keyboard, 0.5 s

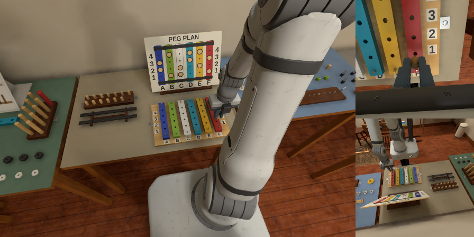R 174 610 422, -1 100 1, 99 1 16, 13. Base. Camera 675, 0 83 55, 100 0 0

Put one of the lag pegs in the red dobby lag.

> d2 f5 s1 x12
